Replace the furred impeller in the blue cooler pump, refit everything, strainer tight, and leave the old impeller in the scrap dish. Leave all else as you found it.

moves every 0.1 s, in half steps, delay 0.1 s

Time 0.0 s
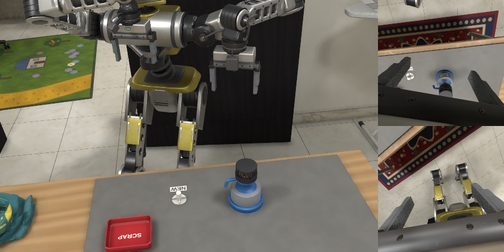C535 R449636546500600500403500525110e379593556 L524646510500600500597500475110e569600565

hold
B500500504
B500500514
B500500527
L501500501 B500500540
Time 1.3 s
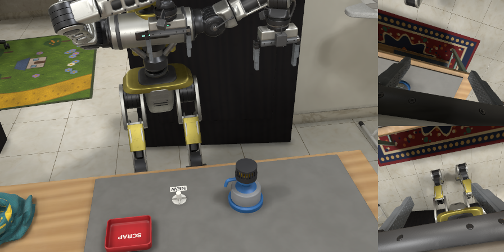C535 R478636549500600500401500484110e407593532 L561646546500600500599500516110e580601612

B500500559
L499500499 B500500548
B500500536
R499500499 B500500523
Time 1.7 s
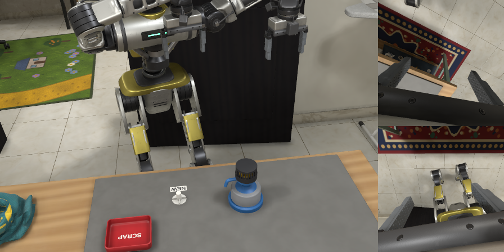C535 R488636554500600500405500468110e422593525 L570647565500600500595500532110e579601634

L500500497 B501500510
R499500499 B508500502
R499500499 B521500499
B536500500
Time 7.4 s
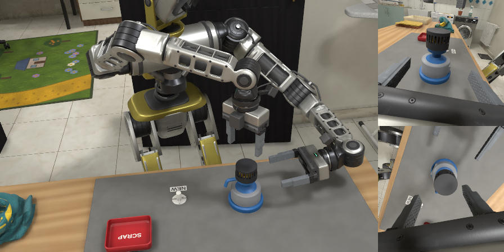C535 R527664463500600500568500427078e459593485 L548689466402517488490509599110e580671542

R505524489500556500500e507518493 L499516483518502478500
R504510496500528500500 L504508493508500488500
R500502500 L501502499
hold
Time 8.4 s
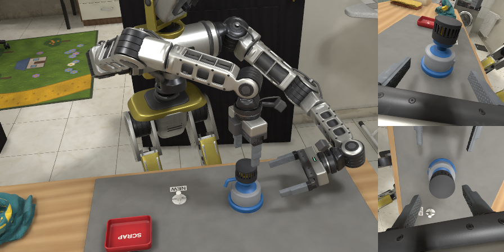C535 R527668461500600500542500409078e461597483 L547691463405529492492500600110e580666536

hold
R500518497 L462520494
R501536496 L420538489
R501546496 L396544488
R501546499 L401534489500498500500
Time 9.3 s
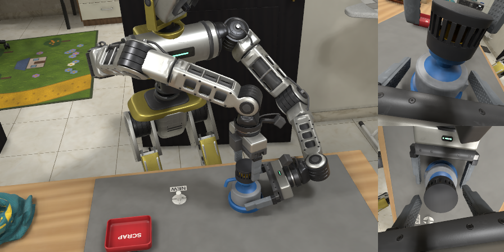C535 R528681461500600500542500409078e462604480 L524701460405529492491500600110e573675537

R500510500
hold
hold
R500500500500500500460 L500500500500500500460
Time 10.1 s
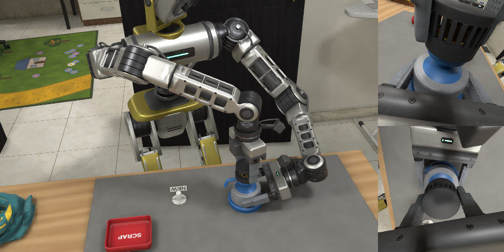C535 R528684461500600500542500409059e462606479 L523701461405529492492500600084e573675536

R500500500500500500490 L501500499500500500490
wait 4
R500498500500456500500 L500502500
R500498500500412500500 L500504500
R500496500500392500500
R500496500500390500500
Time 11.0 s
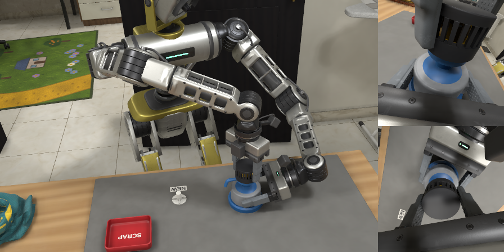C535 R528684461500600500574500433059e461607478 L523701461405529492492500600084e573675536

R500496500500390500500
R500494500500390500500
R500494500500390500500
R500494500500392500500
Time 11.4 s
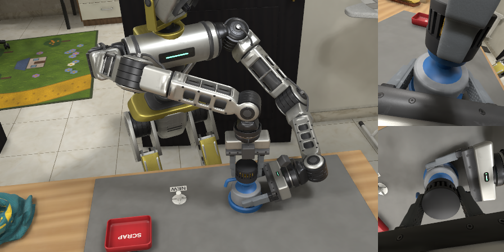C535 R528684461500600500600500507059e459611476 L523701461405529492492500600084e573675536

R500494500501392501500
R500494500501390501500
R500494500500390500500
R500494500500390500500
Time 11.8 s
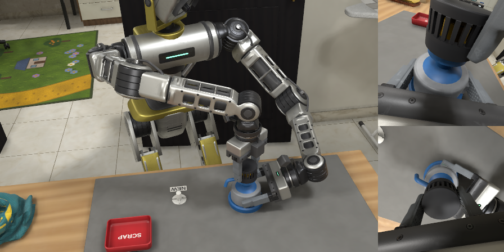C535 R528684461500600500564500577059e458614474 L523701461405529492492500600084e573675536

R500494500500390500500e497504497
R500494500500390500500
R500494500500390500500
R500494500500390500500
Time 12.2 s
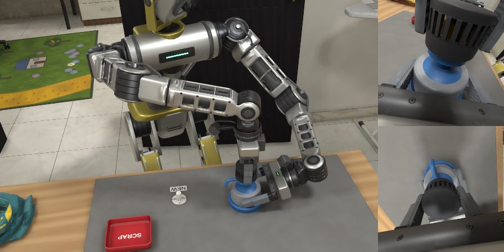C535 R528684461500600500489500599059e458616474 L523701461405529492492500600084e573675536

R500494500500392500500
R500494500500392500500
R500494500500390500500
R500494500500390500500
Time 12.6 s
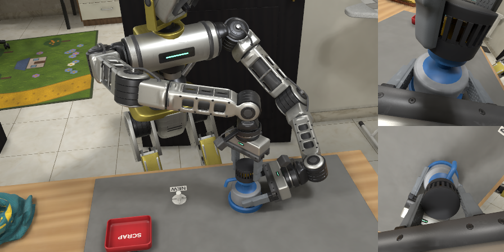C535 R528683461500600500422500562059e457619473 L523701461405529492492500600084e573675536

R500494500500390500500
R500494500500390500500
R500494500500390500500e503500500
R500494500500390500500
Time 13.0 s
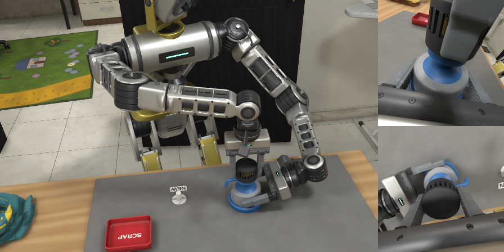C535 R528683461500600500401500486059e456621472 L523701461405529492492500600084e573675536

R500494500499390501500
R500496500499398501500
R500496500500434500500
hold
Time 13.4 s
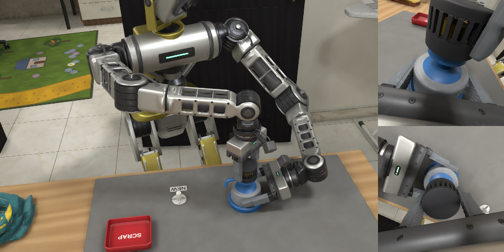C535 R528683461500600500436500423059e456622472 L523701461405529492492500600084e573675536

hold
hold
R500496500499500501515
hold
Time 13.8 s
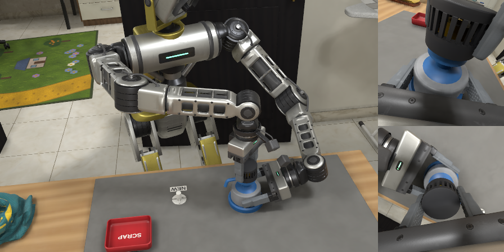C535 R528683461500600500440500420062e456623472 L523701461405529492492500600084e573675536

hold
hold
R500502500500524500500
R500502500501566499500
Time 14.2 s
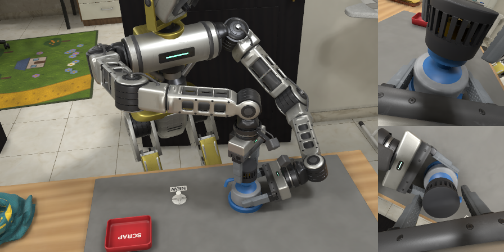C535 R528683461500600499439500421074e457622472 L523701461405529492492500600084e573675536

R500500500501596499500
R500500500500606500500
R500500500500608500500
R500500500500608500500e503488503
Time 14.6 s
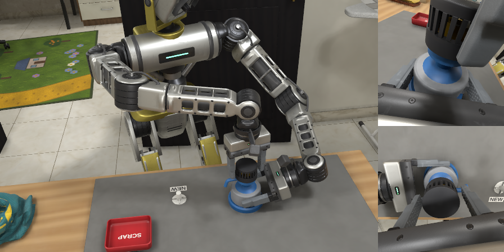C535 R528683461500600500403500477074e457621472 L523701461405529492492500600084e573675536

R500502500500608500500
R500502500500608500500
R500500500500608500500
R501500499500608500500
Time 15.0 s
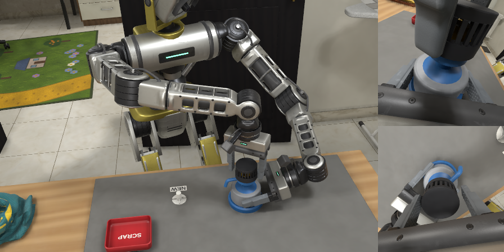C535 R527683461500600500416500553074e457619473 L523701461405529492492500600084e573675536

R501500499500608500500e500484506
R499502499500608500500
R500500500500608500500
R500500500500608500500
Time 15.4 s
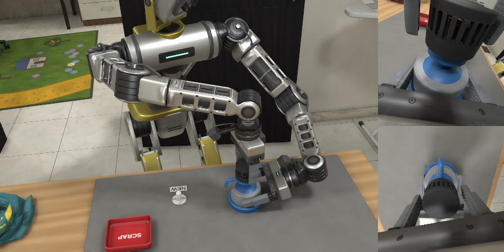C535 R527683461500600500479500598074e458617473 L523701461405529492492500600084e573675536

R500500500499608499500
R500500500499606499500
R500500500500606500500
R501502499500608500500
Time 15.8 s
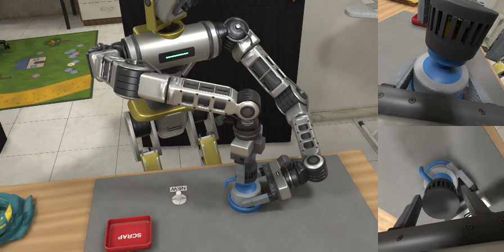C535 R528683461500600500554500584074e458615474 L523701461405529492492500600084e573675536

R501502499500608500500
R500500500500608500500e506482508
R500498500500584500500
R500500500500542500500
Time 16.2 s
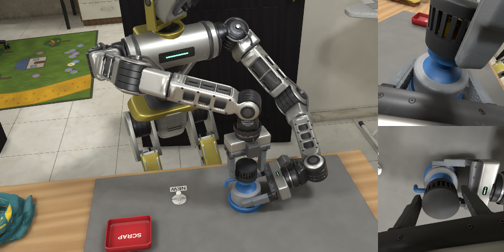C535 R528683461500600500597500522074e459612475 L523701461405529492492500600084e573675536

R499502499500512500500
R500500500
hold
R501500499500500500460
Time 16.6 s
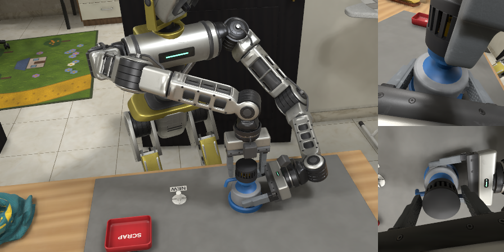C535 R528683461500600500599500512074e459611476 L523701461405529492492500600084e573675536

R500500500500500500460
R500500500500500500460
R500500500500498500490
R500500500500474500490
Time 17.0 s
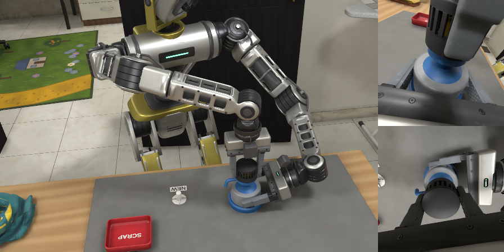C535 R528683461500600500599500512059e459611476 L523701461405529492492500600084e573675536

R500500500500434500490
R500498500500402500500
R500498500500392500500
R500498500500390500500
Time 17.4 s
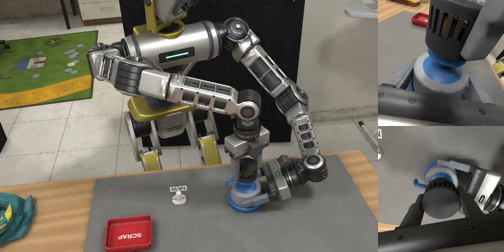C535 R528683461500600500580500559059e458613475 L523701461405529492492500600084e573675536

R500496500501390501500
R500496500501390501500
R500496500500390500500
R500496500500390500500
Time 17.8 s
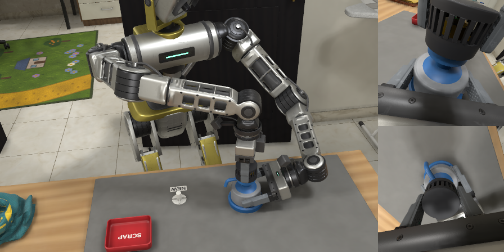C535 R528683461500600500513500599059e458616474 L523701461405529492492500600084e573675536

R500496500500390500500e499502499
R500496500500390500500
R500496500500390500500
R500496500500390500500
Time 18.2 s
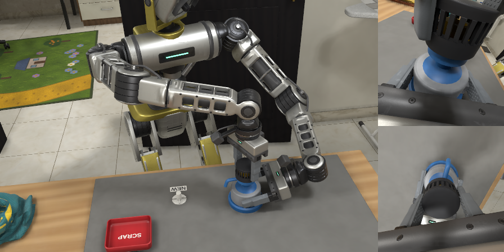C535 R528683461500600500438500578059e457617473 L523701461405529492492500600084e573675536

R500496500501390501500
R500496500501390501500
R500496500500390500500
R500496500500390500500
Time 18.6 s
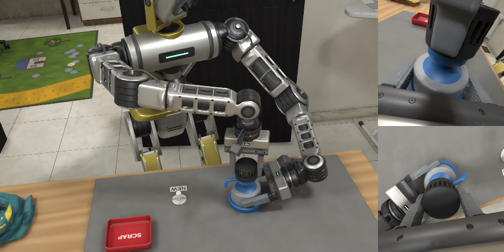C535 R528683461500600500400500509059e457620472 L523701461405529492492500600084e573675536

R500496500501390501500
R500496500500390500500
R500496500499390501500
R500496500499414501500
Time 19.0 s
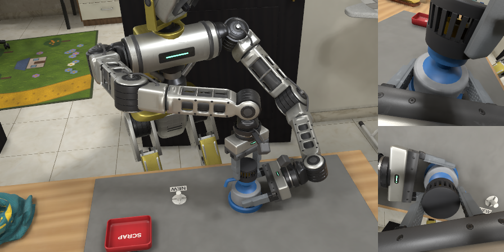C535 R528683461500600500424500435059e456622472 L523701461405529492492500600084e573675536

R500496500500456500500
hold
hold
R500498500499500501515
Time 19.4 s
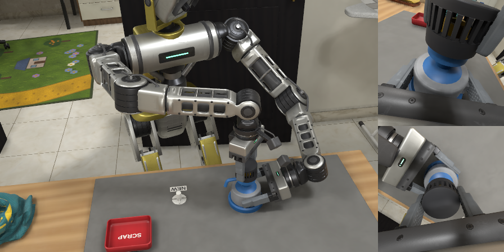C535 R528682461500600500446500416059e456623472 L523701461405529492492500600084e573675536

hold
R500498500
hold
R500502500500508500500
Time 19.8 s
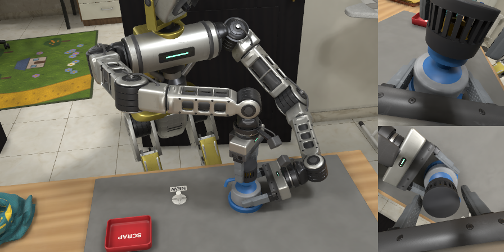C535 R528682461500600500446500416074e457623472 L523701461405529492492500600084e573675536

R500502500500542500500
R500502500500580500500e500488503
R500500500501598499500
R500500500501602499500
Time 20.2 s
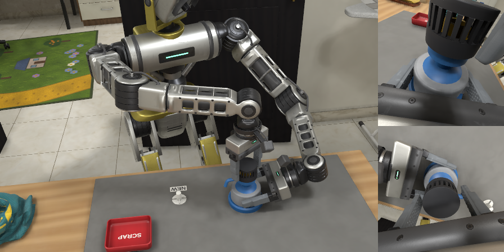C535 R528682461500600500418500442074e457622472 L523701461405529492492500600084e573675536

R499502499500602500500
R501502499500602500500
R501500499500602500500
R500500500500602500500
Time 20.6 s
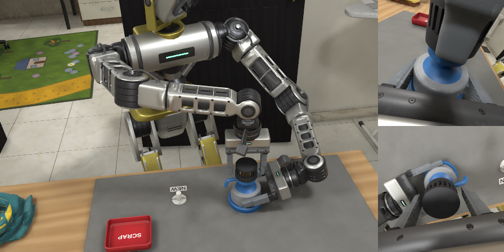C535 R528682461500600500401500513074e457620472 L523701461405529492492500600084e573675536

R500500500500602500500
R500502500500604500500
R500502500500604500500e502486504
R500500500500602500500
